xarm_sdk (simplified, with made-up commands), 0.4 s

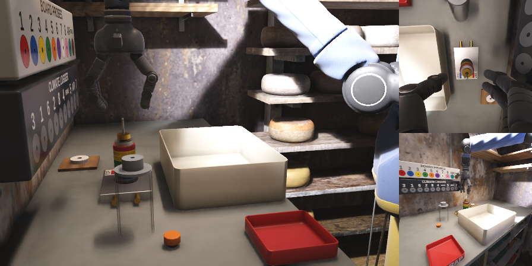R 536 -717 1087, -2 -1 -100, 61 -79 0, 78, tips 0 -51 177, 15 49 178, -15 49 178. Base. Camera 1162 -109 1222, -82 -52 -24, -53 85 -1
arm.set_servo_cartesian([535.8, -716.6, 1086.9, -179.8, 1.4, 37.8])
arm.set_gripper_position(434)
arm.move_thumb(0.0, -51.1, 176.7)
arm.move_index(15.2, 49.1, 178.2)
arm.move_middle(-15.2, 49.3, 178.2)
base.move(0.0, 0.0, 0.0)

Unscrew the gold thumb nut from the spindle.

arm.set_servo_cartesian([526.6, -727.4, 1086.5, -180.0, 0.5, 31.4])
arm.set_gripper_position(438)
arm.move_thumb(0.0, -51.3, 176.7)
arm.move_index(15.2, 49.4, 178.2)
